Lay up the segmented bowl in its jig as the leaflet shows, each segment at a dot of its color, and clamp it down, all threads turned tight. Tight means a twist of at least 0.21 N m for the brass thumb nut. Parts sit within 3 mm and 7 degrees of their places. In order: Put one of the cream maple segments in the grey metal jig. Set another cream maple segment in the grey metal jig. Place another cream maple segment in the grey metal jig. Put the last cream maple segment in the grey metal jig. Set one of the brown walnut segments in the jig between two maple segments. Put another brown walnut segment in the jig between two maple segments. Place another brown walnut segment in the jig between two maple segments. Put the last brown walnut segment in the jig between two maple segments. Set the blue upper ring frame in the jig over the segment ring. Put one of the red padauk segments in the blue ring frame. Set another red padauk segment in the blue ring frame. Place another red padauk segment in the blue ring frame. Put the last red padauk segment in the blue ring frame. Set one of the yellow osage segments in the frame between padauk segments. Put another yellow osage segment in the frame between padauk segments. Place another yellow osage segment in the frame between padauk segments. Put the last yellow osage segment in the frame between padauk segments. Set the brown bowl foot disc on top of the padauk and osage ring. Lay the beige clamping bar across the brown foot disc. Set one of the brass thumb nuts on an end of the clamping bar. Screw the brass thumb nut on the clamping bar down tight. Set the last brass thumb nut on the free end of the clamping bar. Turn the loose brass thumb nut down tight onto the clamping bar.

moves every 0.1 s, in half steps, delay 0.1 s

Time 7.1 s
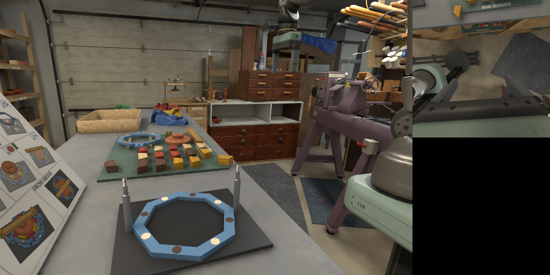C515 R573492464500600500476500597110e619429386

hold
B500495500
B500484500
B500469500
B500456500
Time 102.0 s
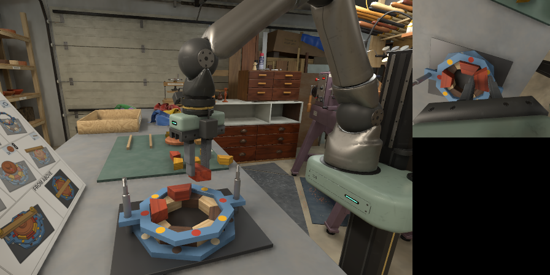C515 R498548358500600500583500556029e568443392

R520526468500532500500
R507518488499514498500
hold
hold
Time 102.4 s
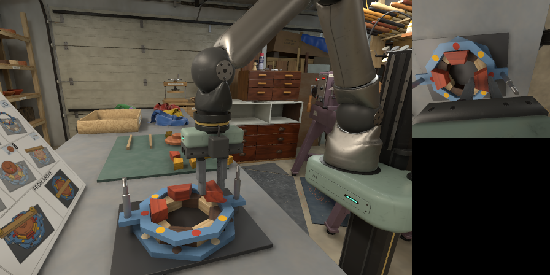C515 R503553349501600500595499530029e568444387

hold
R500506500
R501512502501500502500
R501516502
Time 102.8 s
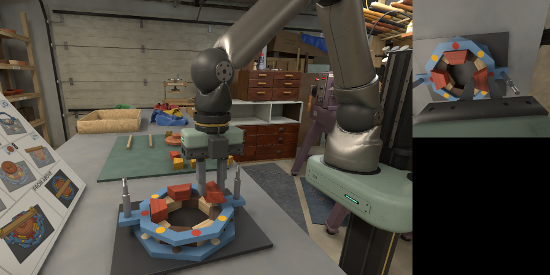C515 R503554349501600500595499530029e568444387

R500518500
R500516500
R500514500
R500508500
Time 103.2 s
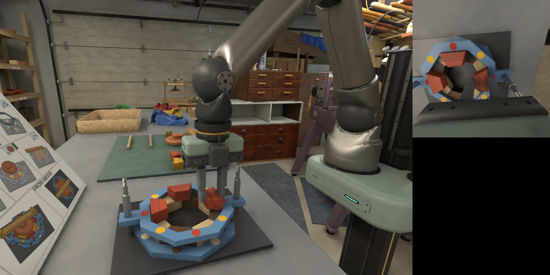C515 R503557350500600500595500530029e567445386

R500506500
hold
hold
R500500500500500500513
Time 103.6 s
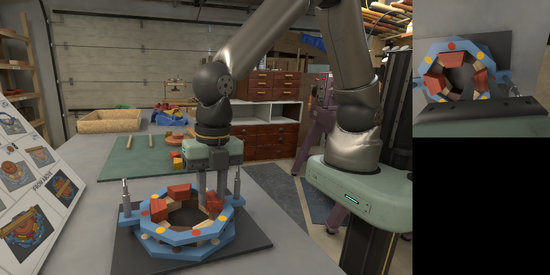C515 R504559350500600500595500530029e566446385

hold
hold
hold
R500498500
R500484500
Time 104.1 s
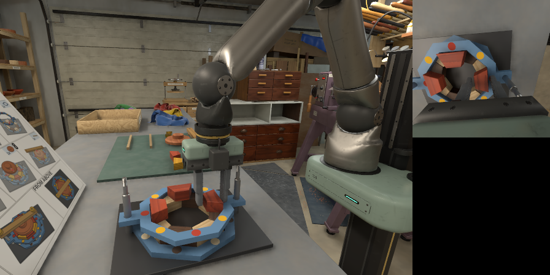C515 R504559350500600500595500530042e566446385

R498470505
R492464524
R481466549
R472472576500498500500
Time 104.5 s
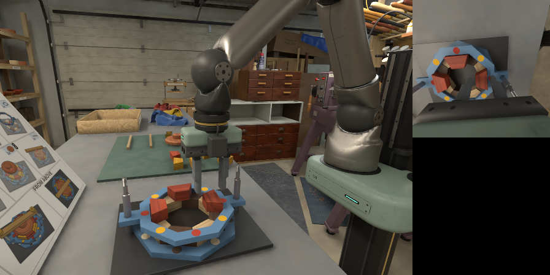C515 R502552353500600500595500530042e568444387

R465482599
R460490610499496498500
R459494613
R459498613500498500500
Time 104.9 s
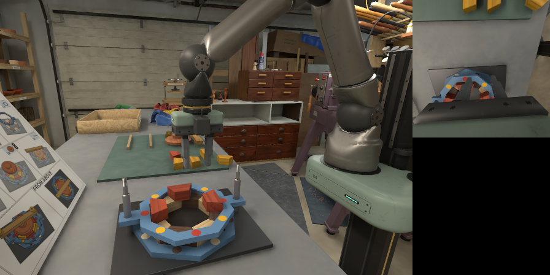C515 R494549375500600500595500532042e568442396

R460502612
R460504612500496500500
R459506613
R459508613500498500500
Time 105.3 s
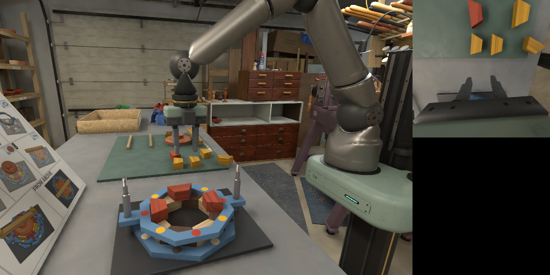C515 R485549400500600500594500534042e563443405

R460510610500498500500
R463514604501496502500e468526549
R465518594e469528546
R475520568e473524531
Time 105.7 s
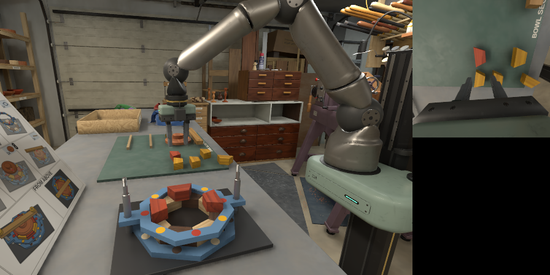C515 R477552424500600500593500536042e556448415

R486522540
R493514519
hold
hold
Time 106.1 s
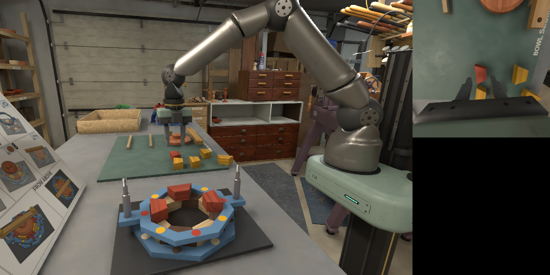C515 R474555433500600500593500536042e552452420

hold
R500512500
R500524500
R500532500
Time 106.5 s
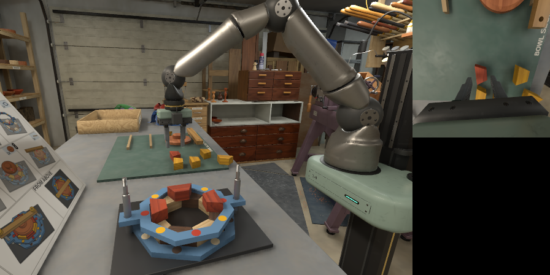C515 R474557432500600500593500536042e552453420

R500532500500498500500
R500528500
R500522500
R500514500
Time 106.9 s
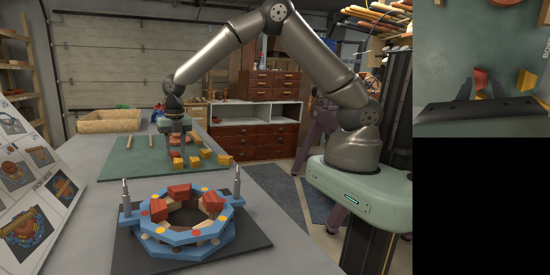C515 R474564433500600500593500537042e549455420

hold
R500502500
R500500500500500500476
hold
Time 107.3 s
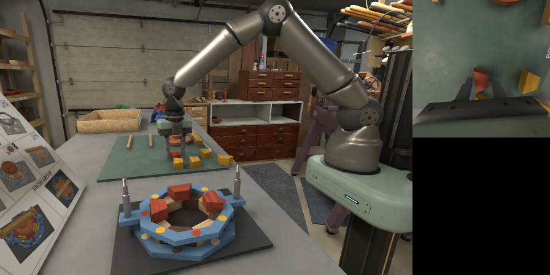C515 R474565433500600500593500537041e548456420

hold
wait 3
R500482500
R498460496500498500500
R489434481500488500500
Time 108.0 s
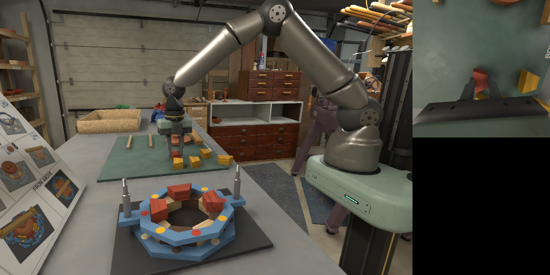C515 R474564433500600500593500537029e549455420

R480420458499476498500
R481424427499462498500
R488442401500452500500
R502462384500446500500
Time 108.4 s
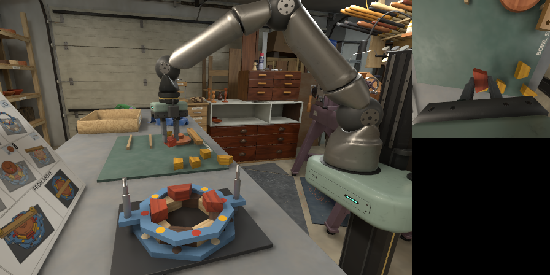C515 R470548423500600499585500553029e552452417

R513476379500444500500
R524492378500446500500
R530500377500450500500
R535506379500452500500
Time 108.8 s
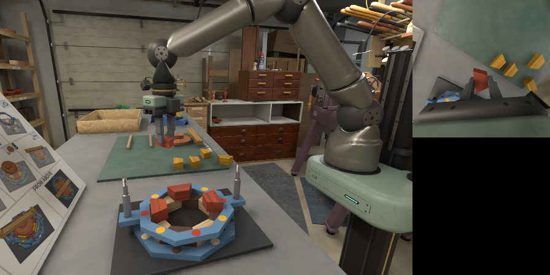C515 R473542397500600500555500583029e556449409

R539510382500452500500
R541514383500452500500e504500471
R543516382500454500500
R544520384499454498500
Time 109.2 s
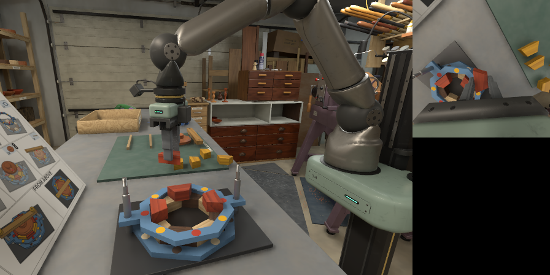C515 R481544370500600501521499598029e558448401

R544522384497454499500
R540524390498456501500
R538524398500460500500
R526524424500470500500
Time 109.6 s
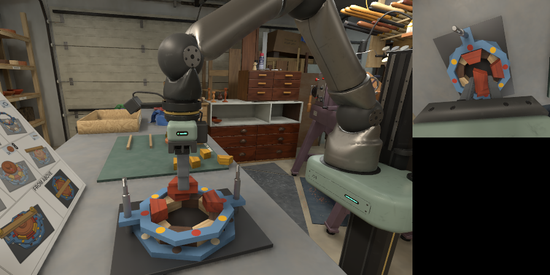C515 R491549344500600500486500599029e557451392

R513522454498482501500
R508514479498492501500
R502504495500498500500
hold
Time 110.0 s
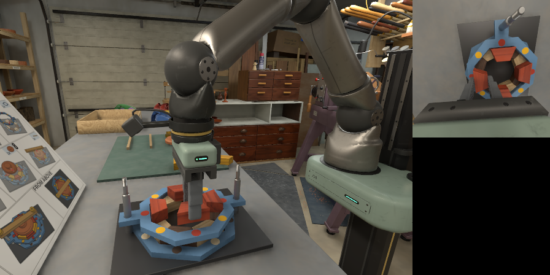C515 R495553332500600500470500596029e555454386

hold
R501506502
R502512504
R500518504
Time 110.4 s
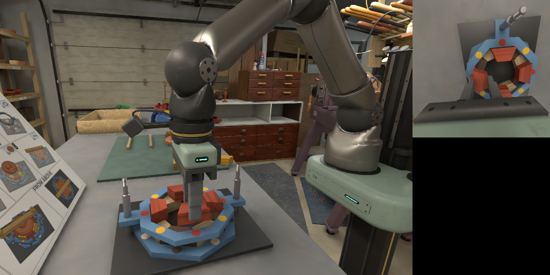C515 R495554333500600500470500595029e555454386

R499520503
R500516500
R502512499
R500508500
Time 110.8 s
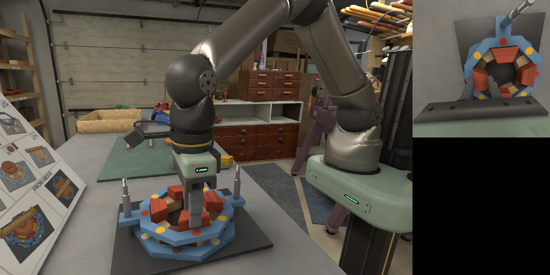C515 R495558333500600500470500596029e554455386

hold
R499502498
hold
hold
R500502500499500498513
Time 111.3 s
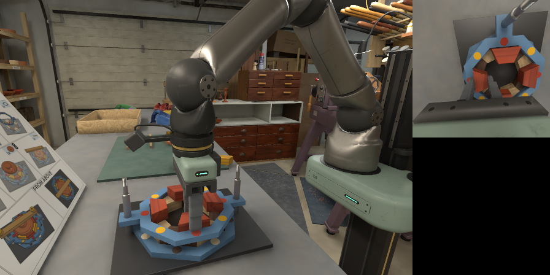C515 R495559333500600500470500596029e553456386

hold
R500500500500500500500
hold
R500498500
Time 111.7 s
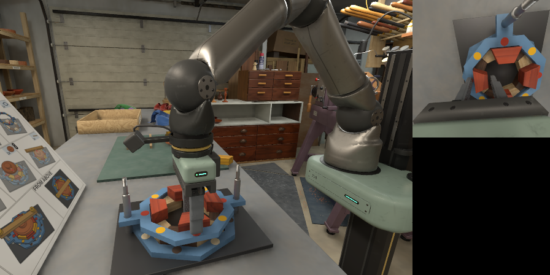C515 R495559333501600500470501596042e553456386

R500484500
R501468506
R508462530500504500500
R514464558500510500500
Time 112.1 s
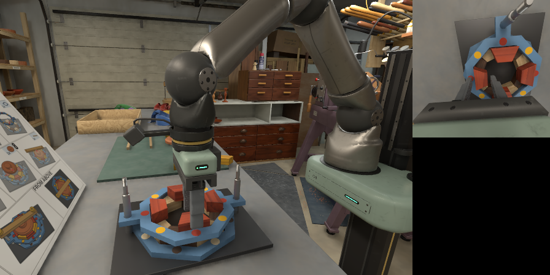C515 R495555333500600500470500596042e555454387

R520472588500514500500
R526482610500516500500
R529490621500518500500
R530494623502520499500
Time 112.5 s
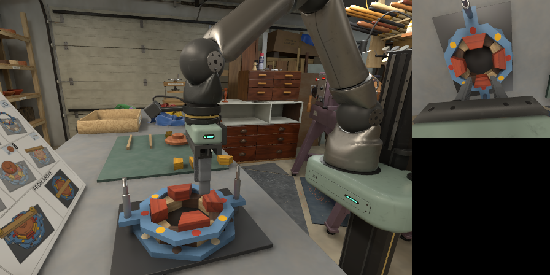C515 R499549352500600500480500598042e563445397

R530498623502518499500
R529502621500518500500
R529504621500520500500
R529506621502520499500
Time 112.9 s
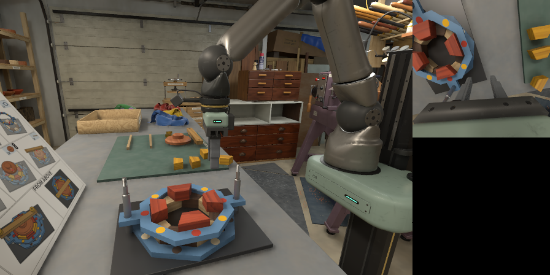C515 R506549379500600500494500600042e574437407

R529508621502518499500
R528510619500518500500
R527512616500518500500
R526516605502516499500
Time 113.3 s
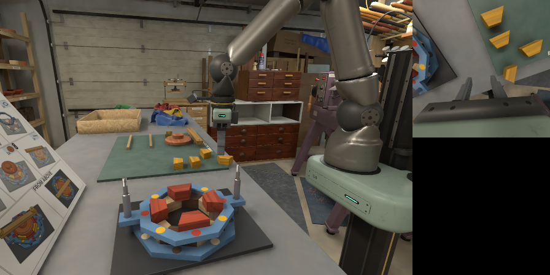C515 R513551406500600500509500600042e582434414

R519520577502512499500
R511522546
R505514520502502499500
R501504506
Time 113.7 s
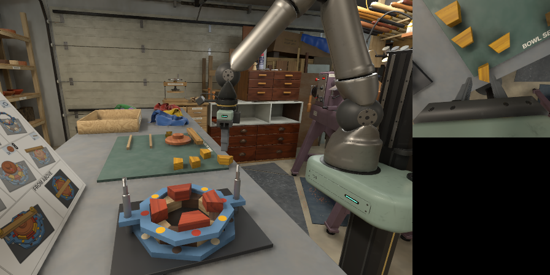C515 R517555423500600500518500598042e582433419

hold
R500500500
R500502500
R500512500e494504510
R500522500
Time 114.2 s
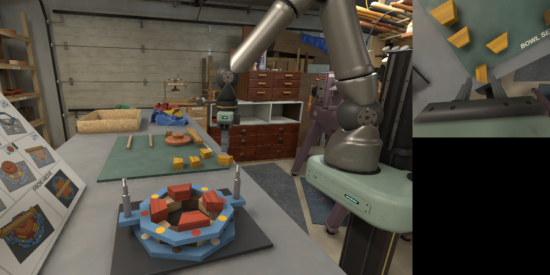C515 R517555424500600501518499598042e582434419

R501530502
R500534500
R500530500
R500522500
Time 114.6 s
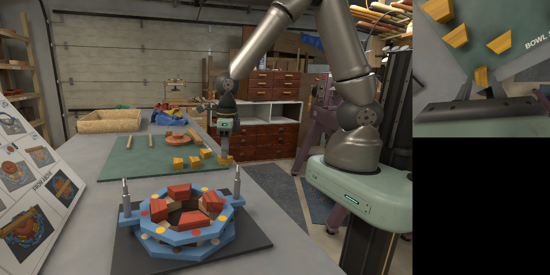C515 R517561424500600501518499598042e578436421

R500514500
R500506500
hold
R500500500
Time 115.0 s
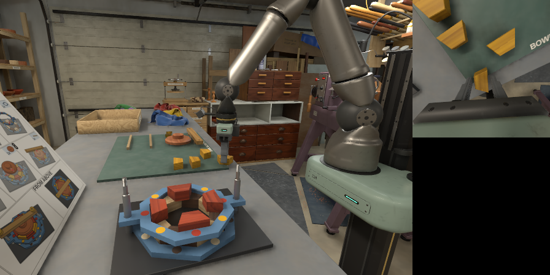C515 R517565424500600501518499598042e575437421

R500500500500500500476
R500500500
hold
hold
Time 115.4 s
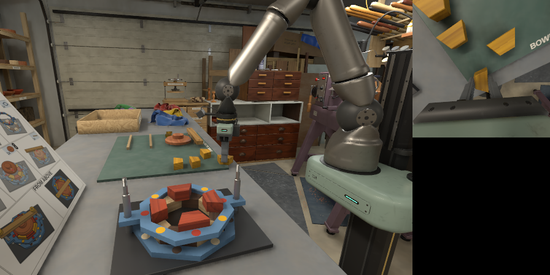C515 R517565424500600501518499598029e575437421

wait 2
R500486500
R499470494
R492460475498504501500
R486460451500508500500
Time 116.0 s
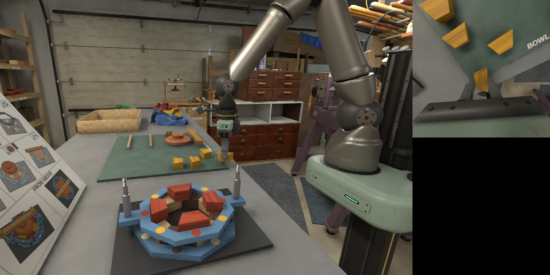C515 R517561423500600500519500598029e577436420

R477462424500510500500
R472468405500512500500
R468472396500512500500
R467476394500512500500
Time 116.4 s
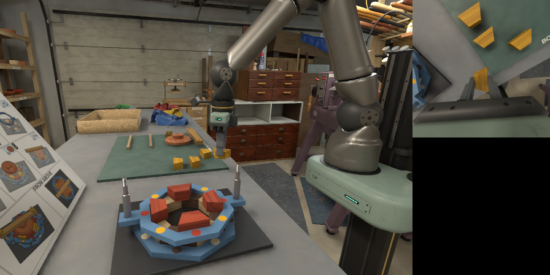C515 R511553405500600501527499596029e580434415

R467478394500514500500
R467480394498514501500
R468486391498514501500
R469490393500514500500
